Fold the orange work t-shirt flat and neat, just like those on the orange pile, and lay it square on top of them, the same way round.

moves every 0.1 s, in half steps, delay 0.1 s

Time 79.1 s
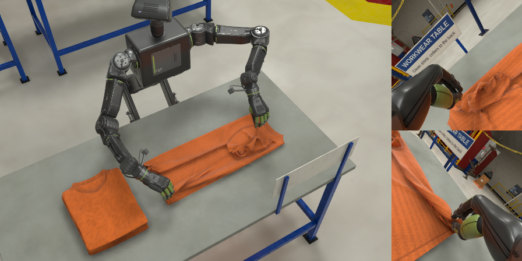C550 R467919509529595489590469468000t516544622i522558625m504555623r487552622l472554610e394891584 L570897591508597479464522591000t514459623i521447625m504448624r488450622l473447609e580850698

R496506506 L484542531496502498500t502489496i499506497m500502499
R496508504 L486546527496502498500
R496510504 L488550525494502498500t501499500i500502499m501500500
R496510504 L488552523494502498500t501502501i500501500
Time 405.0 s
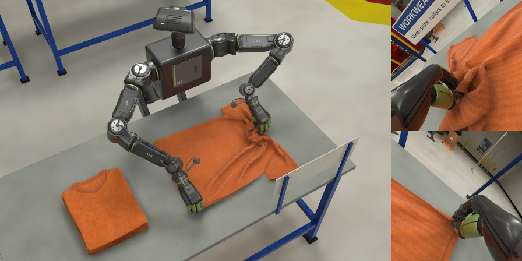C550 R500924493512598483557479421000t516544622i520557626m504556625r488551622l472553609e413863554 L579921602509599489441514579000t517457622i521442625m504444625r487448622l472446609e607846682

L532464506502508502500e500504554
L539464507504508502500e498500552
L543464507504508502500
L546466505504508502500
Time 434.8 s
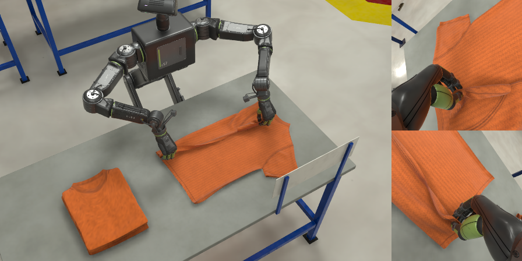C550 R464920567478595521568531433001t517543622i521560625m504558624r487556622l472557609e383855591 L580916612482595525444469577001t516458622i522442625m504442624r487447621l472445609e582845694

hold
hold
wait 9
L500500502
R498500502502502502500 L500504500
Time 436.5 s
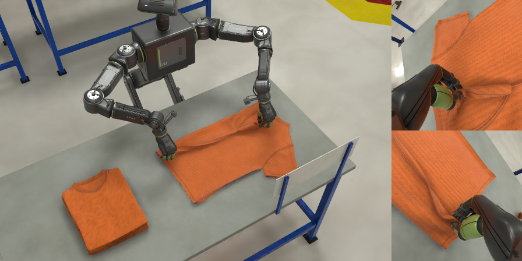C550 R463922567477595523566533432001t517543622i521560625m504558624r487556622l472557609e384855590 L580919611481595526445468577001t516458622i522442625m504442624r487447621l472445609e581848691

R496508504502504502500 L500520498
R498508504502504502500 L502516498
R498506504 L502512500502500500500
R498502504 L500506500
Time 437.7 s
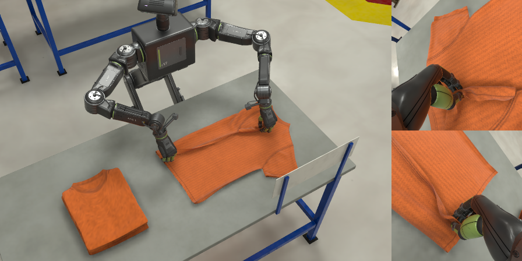C550 R464925566479595524563532430001t516543622i521560625m504558625r487556622l472557609e385855590 L582924608481595526445468577001t516459623i522443625m504442625r487446621l472444609e580850689

R503496492496502498500t499488502i500504500m500506501r500508500l500508500 L505498490496500496500t499511502i499494500m500494501r500491500l500492500
R503498492496502496500t499487502i500506500m500506500r500508500l500508500 L505498490496500496500t499512502i500493501m500494501r500491500l500491500
R506498494496502496500t499487502i500508501m500506501r500508500l500508500 L505498492496500496500t500512502i500492501m500493501r500491500l500492500
R506498494496502496500m500505500 L505496492496500498500t500506500l500494500
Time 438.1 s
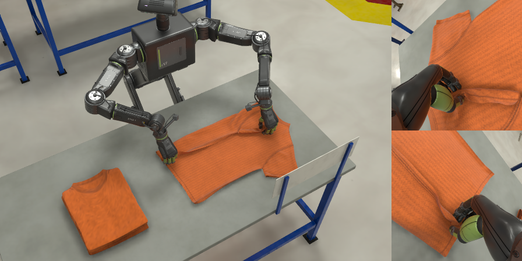C550 R465925564481596522563529428018t515531624i521564625m504564625r487564622l472566609e385856590 L583924606483596524444471578018t515470624i521436626m504436625r487437621l472435610e580851688

R506498494t500494500i500505500m500506500r500506500l500506500 L505498492496500498500t500506500i500494500m500494500r500494500l500493500
R503498492496502498500t500496500i500504500 L505498490496500496500t500503500i500497500m500497500l500496500
R507498489496504496500t500497500m500503500r500503500l500504500 L507498485496500496500t500504500i500496500m500497500r500496500l500496500
R509498485496506496500t500496500i500503500m500503500r500503500l500504500 L507498481496500496500t500504500i500496500m500497500r500496500l500496500
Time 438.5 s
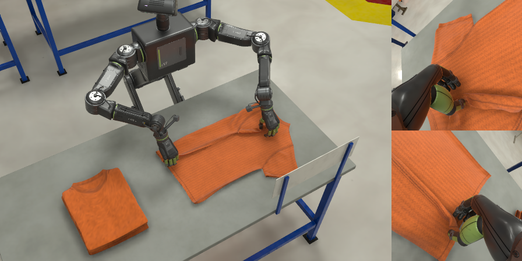C550 R466925562483597519563526426032t515523624i521570626m504571625r487571622l472573609e386856590 L585924603485597521444474579031t515476625i521430626m504430626r487429621l472428610e580851687

R511498483496506496500 L507498479496500496500i500497500
R511496483496506496500t500497500i500503500m500503500r500503500l501503500 L508496477494500496500t500503500i500497500m500497500r500498500l501497500
R509496483496506496500 L508496477494500496500
R509498483494504496500t500498500i500503500m500502500r500502500l500502500 L507496479496500496500t500503500i500498500m500497500r500498500l500498500
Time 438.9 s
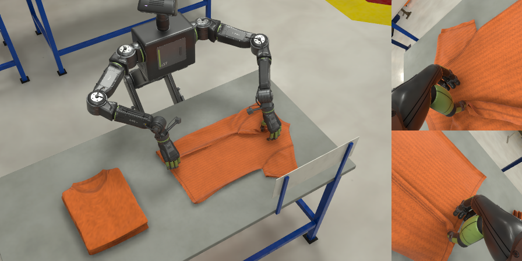C550 R469925557487598517559521422040t515520624i521574626m504574625r487575622l473577609e388857589 L587924597488598517443479580039t515480624i521426626m504426626r487426621l473423610e578852683

R509498483494504496500i500502500 L507498479496500496500
R511496485496506496500t500498500m500502500r500502500l500501500 L507498479494500496500i500499500r500498500
R509496489496506496500m500501500 L505496486
R505494492496506498500i500501500m500501500l500501500 L505494492496498498500i500499500l500499500
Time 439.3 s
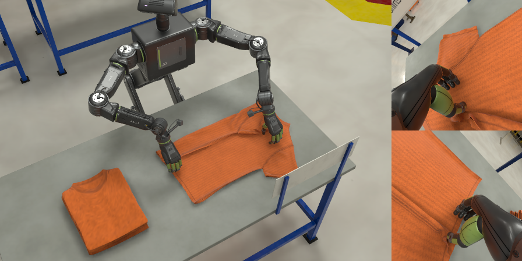C550 R471925554490598514557518420043t515518624i521576626m504576625r487576622l472578609e389857589 L589924593490598514443483580043t514482624i521424626m504424626r487424621l472422610e576853680

R505486490496508496500 L505488490496498496500
R509478483494510496500m500501500l500501500 L507478487494496494500t501501500m500499500r500499500e493486488
R511470481492512497500e514484495 L507470485492496495500
R511462483492512497500t500499500i500501500r500501500l500501500e510478497 L505464488494498494500t500501500i500499500l500499500
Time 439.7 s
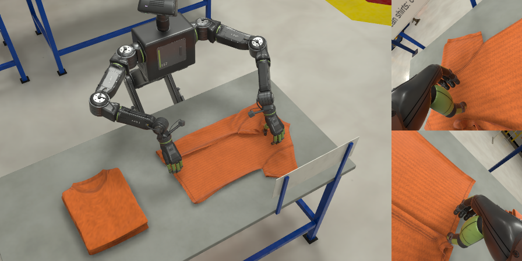C550 R473921550493599510551512415045t515517624i521577626m504577625r487577622l472579609e391856588 L590920589493599510440488579044t515483624i521424626m504423626r487423621l472421610e575850679

R511452483492512495500 L507454487494496494500
R509454483494512496500m500501500 L507454489494496494500t500501500r500499500
R507460487496508496500 L504464494494498496500
R506472494496506498500 L502472498496498498500
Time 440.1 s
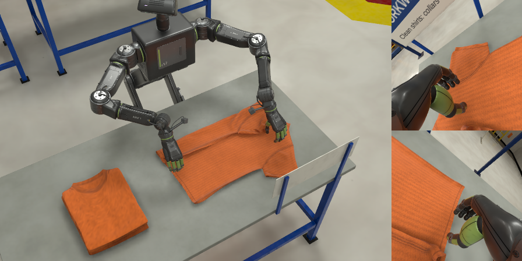C550 R476912546497600506545507411046t514517624i521577626m504578625r487578622l472580609e392853588 L592912586496600505438494578046t515484624i521423626m504423626r487422621l472420610e575847678

R502486498 L500486502
R500494502 L498494502
hold
hold
R496498506t501501500i500499500r500499500l500499500 L496498506500502500500t500499500i500501500m500501500r500502500l500501500
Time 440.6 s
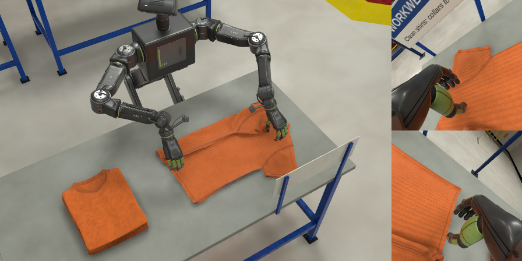C550 R476910545498600505543505410046t514517624i521577626m504578625r487578622l472580609e393852588 L592910586497600504438495578046t515484624i521423626m504423626r487422621l472420610e575845679

R495498512500502500500r500498500l500497500 L491498513r500503500l500502500
R489498521500504500500t501506499i500497499m500498499 L484498523500504500500t500493499i500504499m500503499
R486498529500504500500t500503500i500496500m500495500r500497500l500497500 L478498532500508500500t500496500i500504500m500503500r500503500l500503500
R481500537500506500500t500505500i500497500m500498500 L471498540500510500500t500494499i500504499m500503499
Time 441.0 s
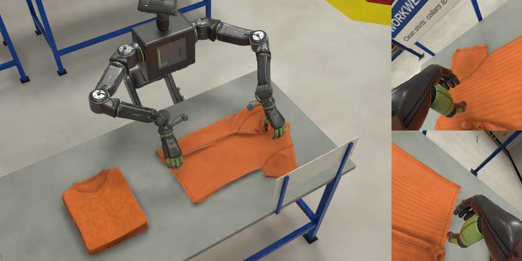C550 R474910549498600505541505409040t515521624i521574625m504576625r487576622l472577609e390852588 L589910590497600504441495580038t515479624i521426625m504426625r487425621l472423610e577844683

R477500546500508500500t500502500i500497500m500497500r500496500l500497500 L463500549500512500500t500499500i500502500m500503500r500503500l500503500
R473502550500510500500t500504500m500499500 L458502555500516500500t500495500i500503500
R474506552500512500500t500509498i500495499m500497499r500497500l500497500 L454504557500518500500t500499500m500503500r500503500l500503500
R476510552500512500500t500501500i500499500m500499500e482498507 L454506557500518500500t500496500i500502500m500502500
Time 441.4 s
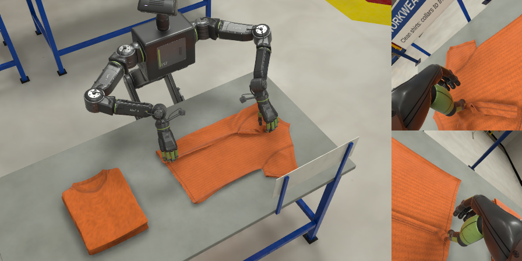C550 R469911560498600505534505406031t515526624i521571625m504573625r487571622l472574609e384853590 L580911601498600504450495587031t515475624i521430625m504429625r487428621l472426610e582843694

R477510548500512500500t500506499i500496500m500498500r500497500l500497500 L458508553500518502500t500499500i500502500m500503500r500503500l500503500
R479512544502512500500t500498501i500499501m500496501r500498500 L461510547500518502500t500495500i500503500m500501500
R481518539502510500500t500500501i500501500m500500501r500497500l500497500 L465514543502518500500t500499500m500503500r500503500l501503500
R482520533500510502500t500507498i500496499m500498499 L467518538502518500500t500495499i500502499
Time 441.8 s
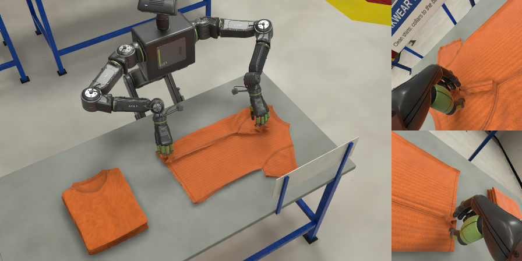C550 R465914568499600505526505404027t515528624i521568625m504570625r487569622l472571609e382853591 L572913611498600504461495592026t515472624i521432625m504431625r487431621l472429610e584844702

R484522529500512502500t499500500i500499500m500499500r500497500l500497500 L470520534500516500500t500499500i500502500m500503500r500503500l500503500
R490526525502512500500t500504499i500497500m500497500 L476524528500516502500t500496500i500502500m500501500
R491530521500512500500t500499501i500498500m500496500r500497500l500497500 L479528522500518502500t499500501i500502501m500503500r500503500l500503500
R493530515500510500500t500500501i500497500m500495500 L483528515500516500500t500498500i500501500m500502500
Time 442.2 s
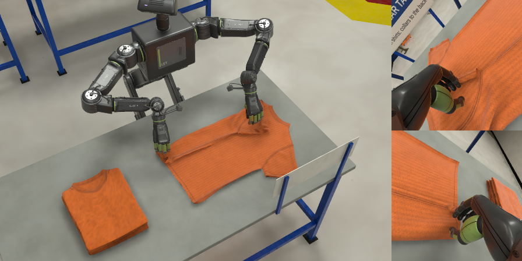C550 R462919574499600505517505402022t515531623i521566625m504568625r487566622l472568609e381856592 L566918617499600505473495596020t516469624i521435625m504434625r487434621l472432610e585846707

R497526510500508500500t500499500i500499500m500499500r500497500l501497500 L489524509500514500500t501492498i500504499m500504499r500503500l500503500
R498524504500508500500t501508498i500496499m500498499 L492522505500512500500t500498500i500502500m500501500
R498520502500506500500t500503500i500496500m500495500r500497500l500497500 L496518502500508500500t500494498i500504499m500501499r500503500l500503500
R500512502m500496501 L498512500500506500500t499502500i500499500m500500501
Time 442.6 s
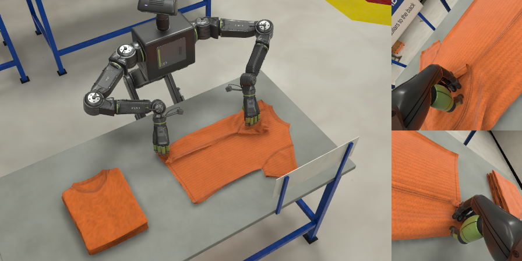C550 R461926575500600505511505401013t516535623i521562625m504563625r487562622l473564609e383860591 L564925619499600505484495599012t516465623i521438625m504437625r487438621l472436610e586849708

R500506500500502500500t499496501i500502501m500501501r500497500l500497500 L498506500t500494498i500503499m500502499
R500502498t500507498i500497499m500499499r500496500l500496500 L498502498t500502501i500499500m500499500
R500500494t501516495i500492498m500496498 L499500492t501494498i500504499m500501499r500502500l500502500
R501498488t502519494i499490497m500495498e504492498 L501498484t501488496i500507498m500503499l500503500
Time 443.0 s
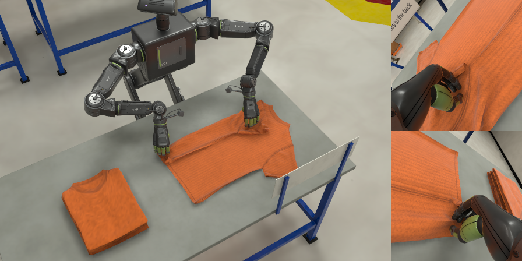C550 R461927575500600505510505401010t515536623i521560625m504562625r487558622l472560609e384861591 L564926618499600505485495599010t515463623i521439624m504438624r487439621l472437610e586849707

R501498480 L500498478t502485495i500508498m500504499r500502500
R502498472t501508497i500494498r500498500l500499500 L500498470m500503499
R504498466t501504499i500496499m500498500 L501498462t499510504i500496502m500498502r500502500l500501500
R503498462t501501500i500497499m500499500l500499500 L501496458t499514505m500498502r500498500l500497500
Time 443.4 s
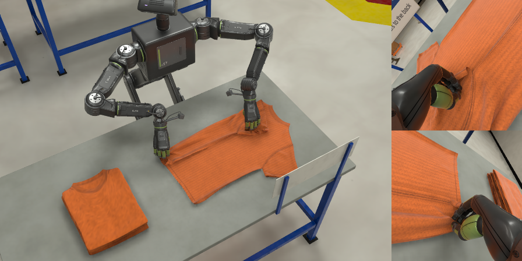C550 R462927570500600505510505401000t515543621i521558624m504559624r487556622l472559609e384859591 L564926612499600505485495599000t516453620i521443624m504441623r487442621l472440610e585850702

R503498462t500499501i500498500l500499500 L501498456t499512504r500497500
R503498462t500498501i500499500r500499500l500498500 L503498458
R503498462t500498501m500500501 L503498458
R505498462t500498501i500501500r500499500 L503498456
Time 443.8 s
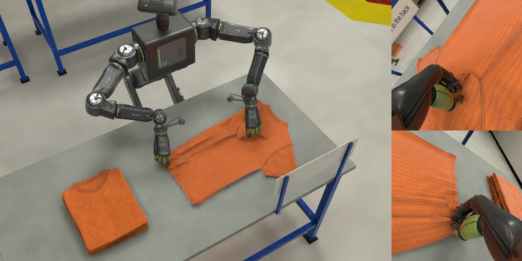C550 R463927561499600506510506401003t516540623i521557625m504558624r487555622l472557609e385859590 L565926602499600506485494599012t515466624i521440625m504439625r487439621l472437610e582850694

R505498462 L503498458
R503498462r500499500l501499500 L503498458
R504500466e514494495 L501498462e481500463
R504500472t499500500 L500498468
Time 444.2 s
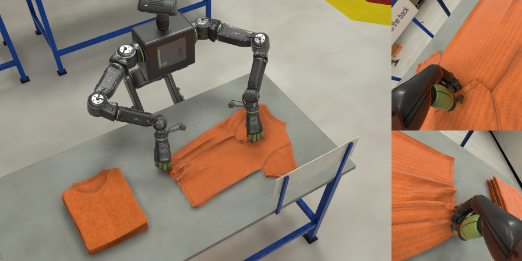C550 R464927552500600506510506401006t516538624i521558625m504558625r487554622l472556609e387860589 L566926592499600506485494599012t515466624i521440625m504439625r487439621l472437610e579851685

R502498478 L500496474
R501498486 L501498484
R499498492i500500501 L501496492t500502500i500498500m500499500r500499500l500499500
R502492494500502500500t500499500i500501501m500501500r500502500l499502500 L504492494500498500500
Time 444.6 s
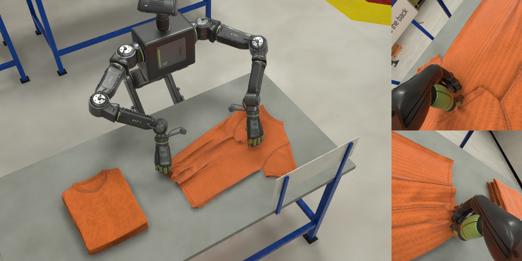C550 R465927547500600505510506401006t515537624i521558625m504558625r487554622l473555609e389859589 L566926587499600505485495599012t515466624i521440625m504439625r487439621l472437610e576852680

R506484494500504500500t500496500i500503500m500503500r500506500l499507500 L506484494500494500500t500503500i500497500m500498500r500498500l500498500
R511468487500508500500t500494500i500505500m500504500r500509500l500507500 L513470489498490500500
R515454483500510500500t500494500i500505500m500505500r500509500l500508500 L519458487498486500500t500502500i500498500m500498500r500497500l500497500
R519444485500510500500l500506500 L525450486500484500500
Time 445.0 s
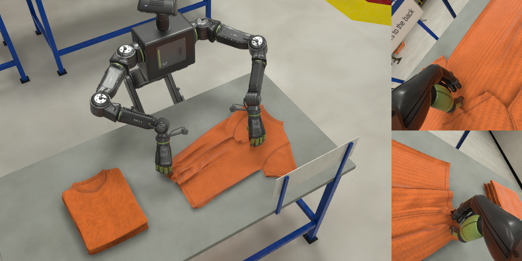C550 R466923545500600506505506400015t515532624i521562625m504562625r487561622l472562609e391858588 L568921584499600505479495598017t515470624i521437625m504437625r487437621l472435610e575850679

R523438484498510500500t500497500i500503500m500503500r500504500l500505500 L531444488500484500500t500502500i500498500m500497500r500497500l500498500
R519446489498508500500 L526452492500488500500m500498500
R514462493500506500500r500501500 L518464497500492500500r500499500
R506480498 L510480499
